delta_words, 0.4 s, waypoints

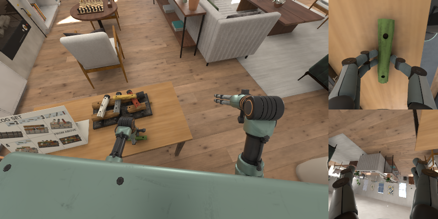R 318 469 335, 18 72 66, -98 15 10, 126, tips 0 -75 146, 12 74 147, -12 74 147. L -200 825 260, 0 100 0, 4 0 -100, 26, tips 0 24 145, 12 -20 147, -12 -19 147. Base. Camera 847, -1 86 51, 100 1 0

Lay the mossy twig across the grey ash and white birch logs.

R right 0 tipaway 0i500500500m500500500 L left 10 up 40 away 15 cw 1 close 19t500468485i500523490m500523489 B500500500
